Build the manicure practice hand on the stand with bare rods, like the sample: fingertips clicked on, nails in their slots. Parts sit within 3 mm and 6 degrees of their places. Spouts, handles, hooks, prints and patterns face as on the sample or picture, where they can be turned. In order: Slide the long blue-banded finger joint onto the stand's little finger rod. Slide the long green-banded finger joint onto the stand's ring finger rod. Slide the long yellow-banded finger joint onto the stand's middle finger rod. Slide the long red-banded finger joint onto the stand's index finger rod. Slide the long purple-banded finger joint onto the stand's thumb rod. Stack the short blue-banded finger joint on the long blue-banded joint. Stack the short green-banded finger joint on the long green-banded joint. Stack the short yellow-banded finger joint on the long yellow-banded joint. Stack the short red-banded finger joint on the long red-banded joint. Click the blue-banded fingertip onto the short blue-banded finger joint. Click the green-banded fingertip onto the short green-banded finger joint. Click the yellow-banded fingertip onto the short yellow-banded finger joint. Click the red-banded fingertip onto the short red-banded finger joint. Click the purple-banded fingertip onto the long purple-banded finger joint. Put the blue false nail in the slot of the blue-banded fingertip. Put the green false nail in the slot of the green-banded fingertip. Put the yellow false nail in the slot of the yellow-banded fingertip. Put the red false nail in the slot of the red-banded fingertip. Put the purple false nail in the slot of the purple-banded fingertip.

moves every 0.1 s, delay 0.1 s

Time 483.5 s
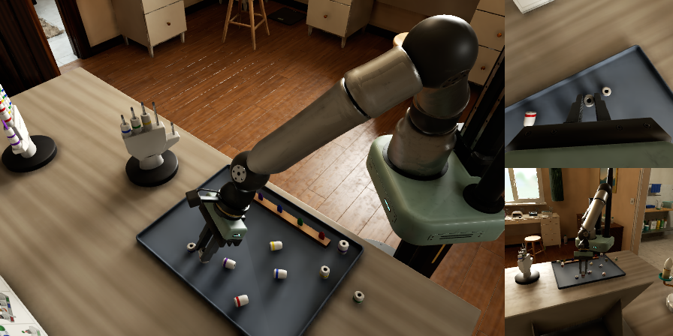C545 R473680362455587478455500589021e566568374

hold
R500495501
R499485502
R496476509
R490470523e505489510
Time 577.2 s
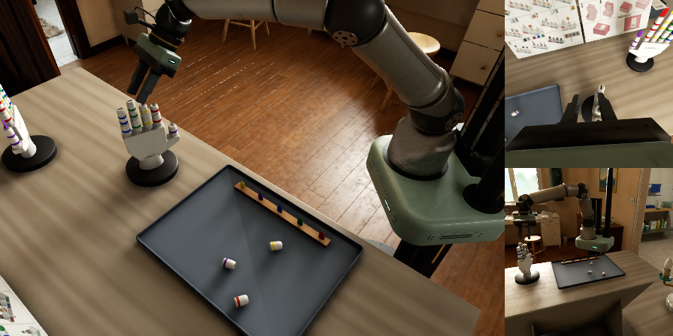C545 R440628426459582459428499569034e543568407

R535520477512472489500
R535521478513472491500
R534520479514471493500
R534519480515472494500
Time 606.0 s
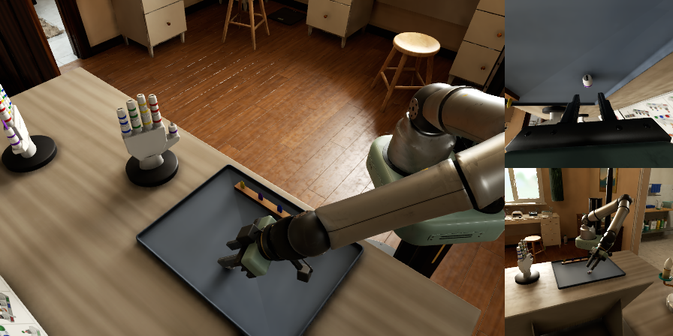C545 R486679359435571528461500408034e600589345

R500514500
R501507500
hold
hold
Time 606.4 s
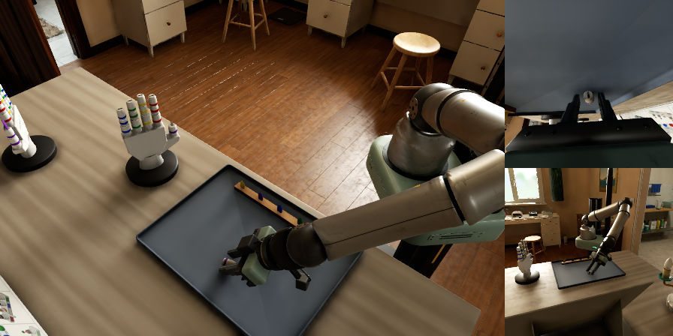C545 R486685359435571528461500408034e599592343

hold
hold
R499500500500500500466
hold
R500500500
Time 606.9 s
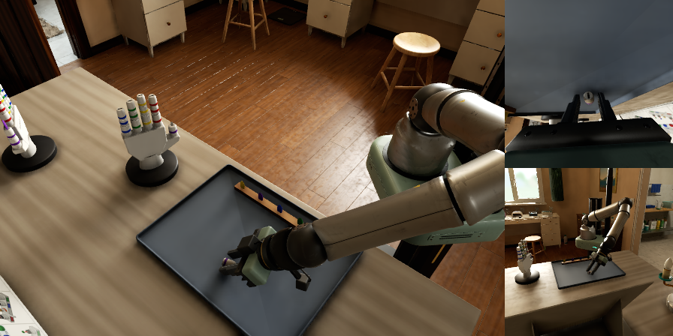C545 R486685359435571528461500408018e599592344

hold
hold
hold
R500495501
R500485502500501499500
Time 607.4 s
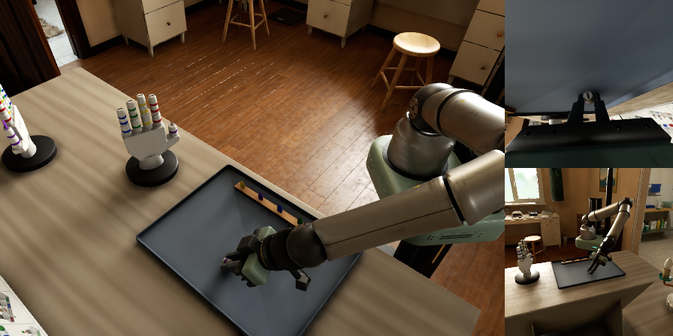C545 R486684359435571528461500408018e599591344

R497480511498508495500
R493481524495518490500
R490484533492524486500
R491487535489526485500
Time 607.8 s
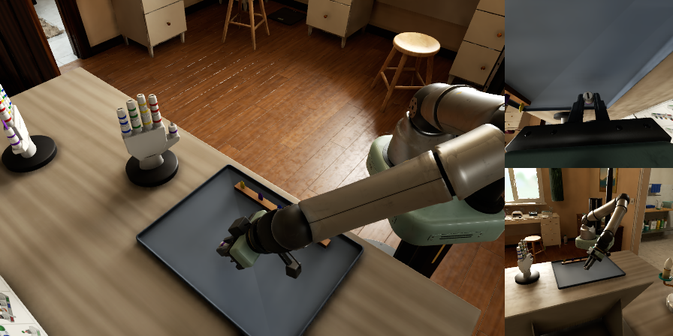C545 R483675370456583536437500423018e589582351

R491488535487527487500
R490488534487528488500
R489488533486527489500
R488488532484527491500
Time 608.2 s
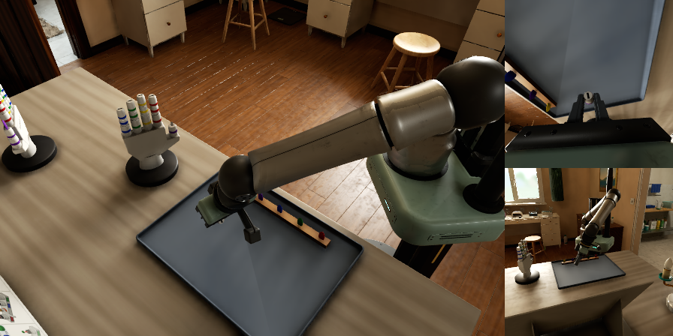C545 R479670385486595528410500455018e571575363

R489487531483527493500
R488487530483527495500
R487487530482527496500e473494531
R485486531482527498500
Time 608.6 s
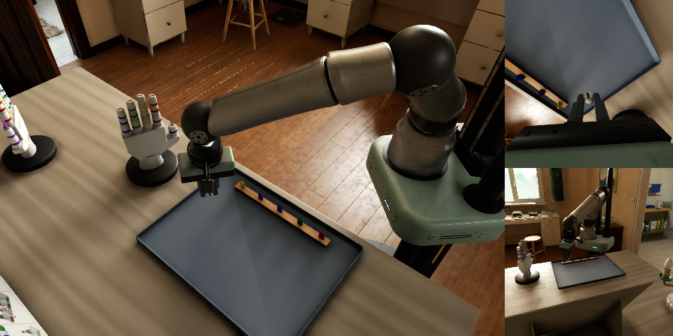C545 R475665397499600508400500491018e557571378

R484486530482527500500
R484486530482527502500
R483485530482527505500
R482485531483527506500
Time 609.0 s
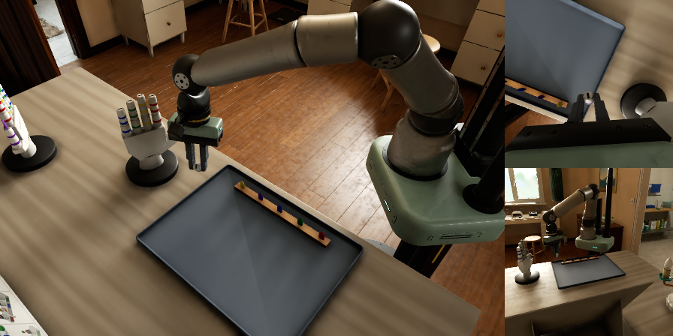C545 R468658411493598481405500533018e550567392

R481485532484527508500
R480486532485527509500
R481487533486527511500e500491519
R480489534487527513500
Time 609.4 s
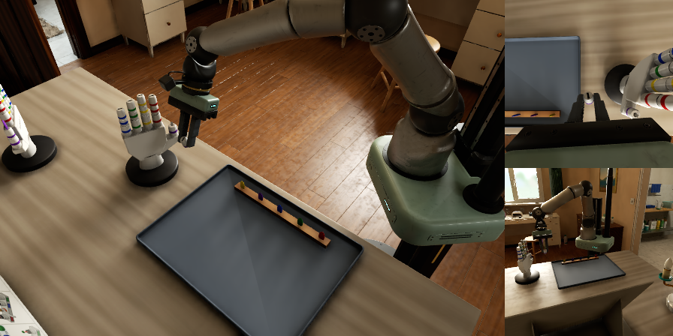C545 R459652425469589467427500568018e549563403

R480491534489527514500
R480493535490526514500
R483496529492522513500
R489498522496516509500
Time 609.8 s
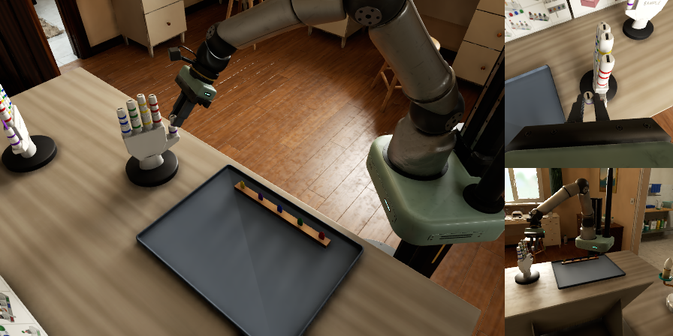C545 R451649440440574472458500591018e550560410

R494499512498509506500
R497499505
hold
hold
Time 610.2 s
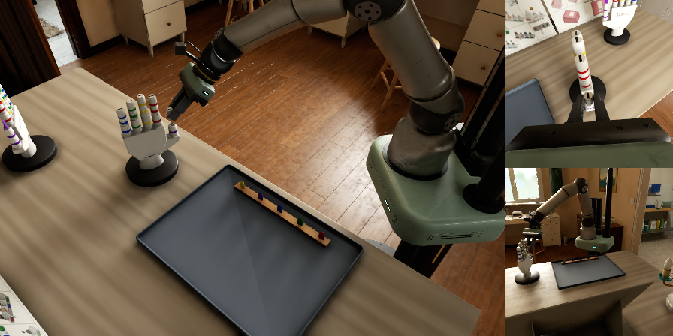C545 R449648443434571475465500594018e550560411

hold
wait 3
R500505499500502500500e498503494
R500509499500503500500
R499509499500502500500
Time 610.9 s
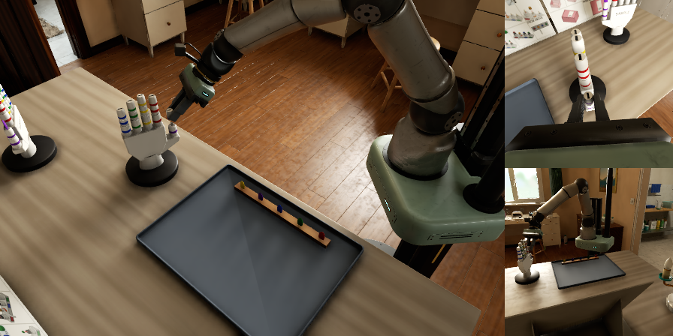C545 R449650443433571477467500595018e549561410

R500506500500501500500
R500504500
R500504500
hold
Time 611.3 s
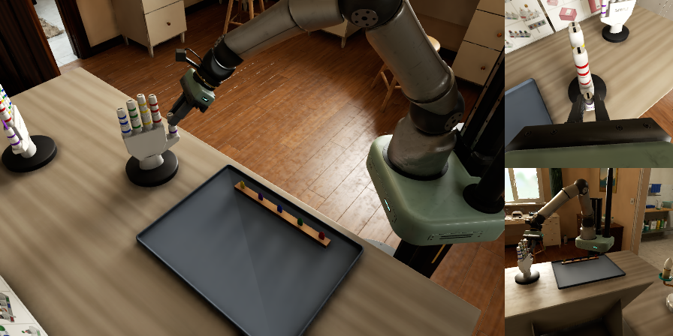C545 R449653443433571478468500595018e548562409

hold
hold
R500503500
R499507500
R499508500
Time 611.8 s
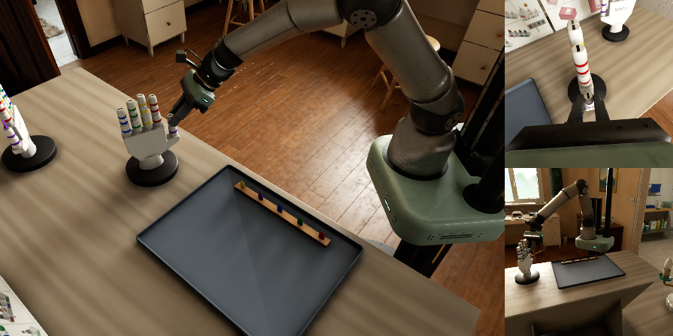C545 R449654443433571477468500595018e548563410

R498509499
R498513499
R497516499
R497517498
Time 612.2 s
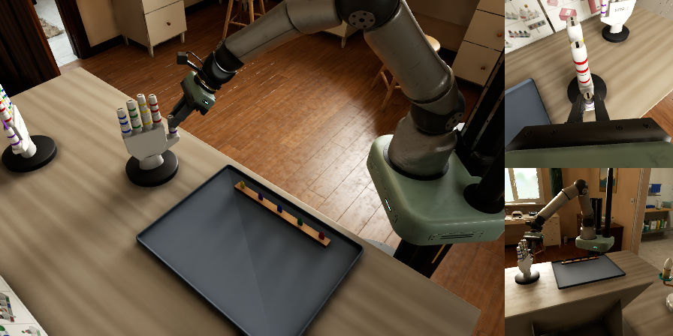C545 R449654443431569477468500595018e547563410

hold
hold
R498509499
R500503500
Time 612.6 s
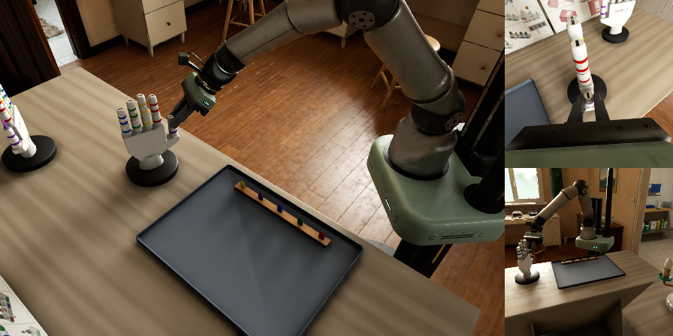C545 R449654443431569477468500595018e547563410

R500500500
R500499500
R500498500
hold
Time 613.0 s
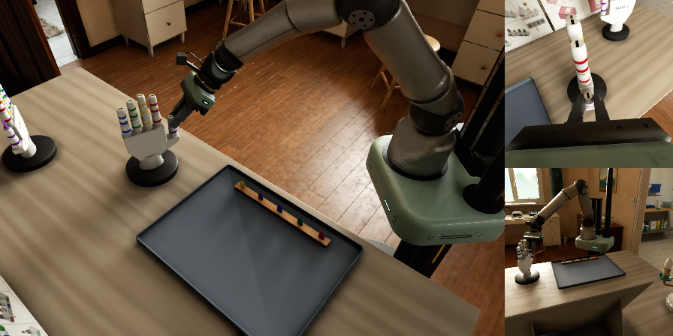C545 R449654443433571478468500595018e548562410

hold
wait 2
R500498500500500500512
hold
hold
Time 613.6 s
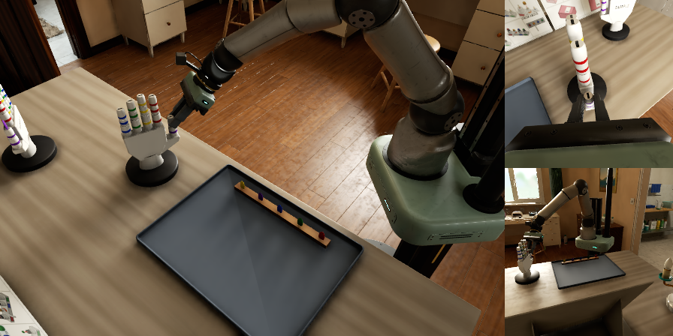C545 R449654443433571478468500595029e548562410

hold
hold
hold
R500496500
R500487500
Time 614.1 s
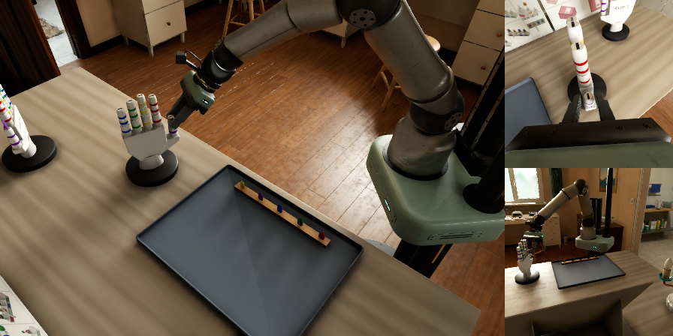C545 R449653443433571478468500595030e548562410

R504478497500497500500
R511472491500490500500e516487503
R520480483500482500500e514489505
R528499475500475500500
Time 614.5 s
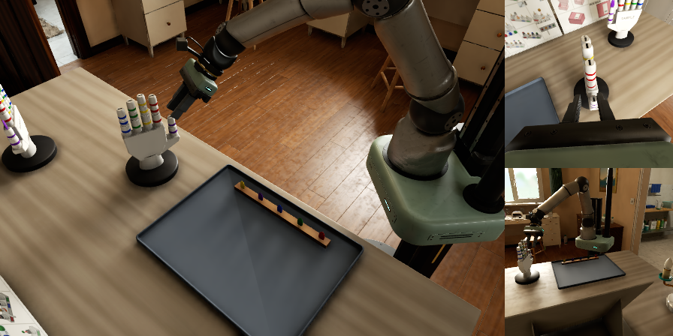C545 R454643439437571468454500589030e555557411

R533512472500470500500
R535516471500468499500
R537517472500469499500
R537517472499469500500
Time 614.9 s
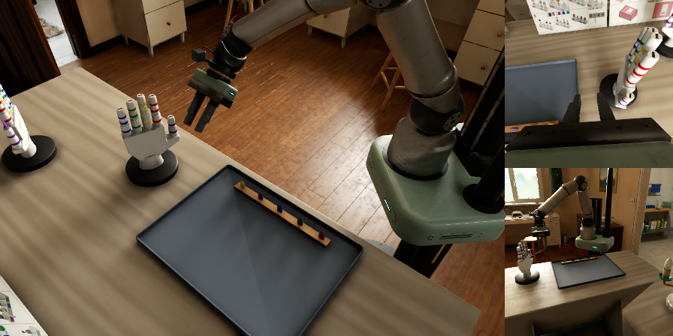C545 R469649426458571444420499560030e554556415

R537517472499468500500e490507499
R537517473500468499500e489509495
R538517473500468499500
R538517475500468500500
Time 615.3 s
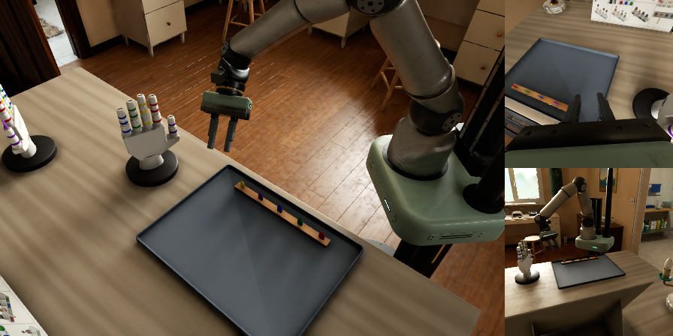C545 R485656414489571430401500516030e551559414

R537517475500468500500
R537517475500468499500
R537517477500469499500
R538516478500469499500e497508483
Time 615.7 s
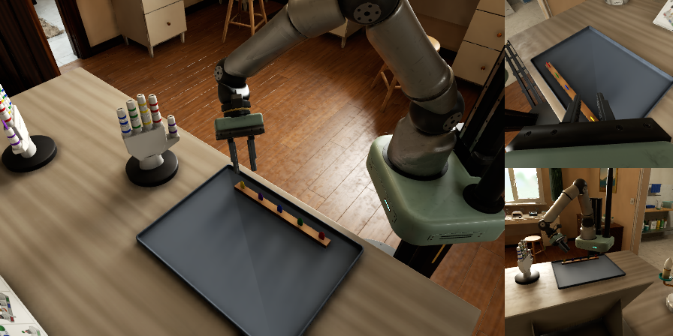C545 R501663403522571433405500468030e548562410

R537516478500469500500e499508480
R534515479500470500500
R528513484500476499500
R520509489500483500500
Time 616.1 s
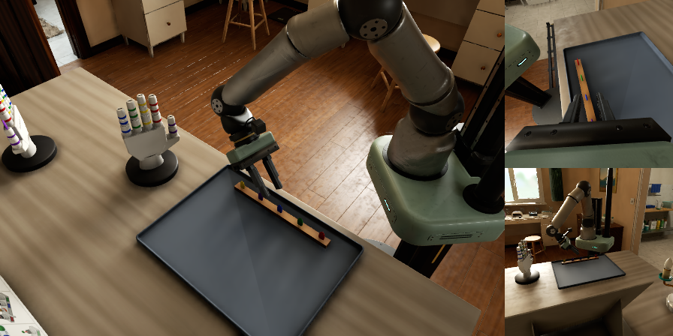C545 R516670394549571449427500431030e548565402

R512505493500490500500
R505501497500496500500
hold
hold
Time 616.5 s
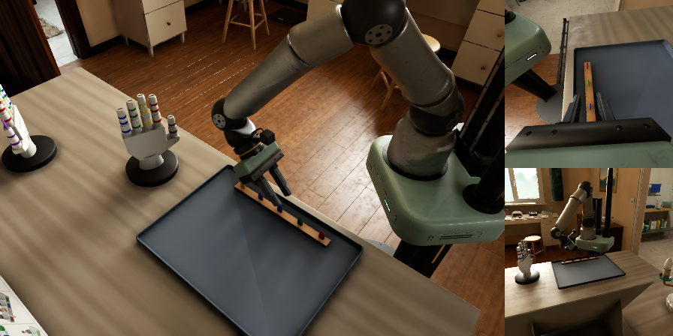C545 R519671392553571453434500425030e548565401

R499500500
hold
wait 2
R500506500
R500512500
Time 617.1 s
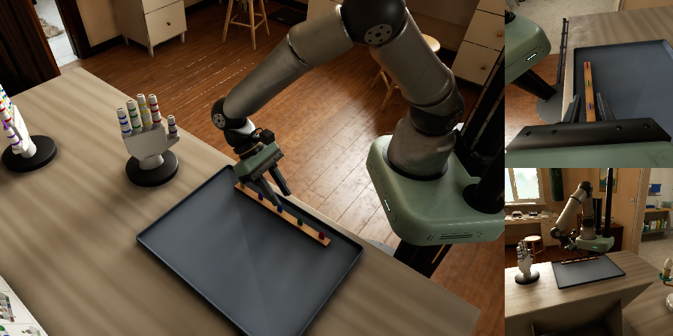C545 R519672392553571453434500425030e548566400

R500518501
R500520501
R499517500
R500511500
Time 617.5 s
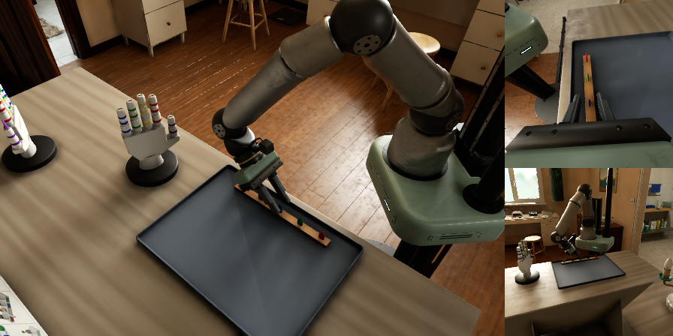C545 R519680392553571453434500425030e544570400

R500505500
hold
hold
hold
R500500500500500500470
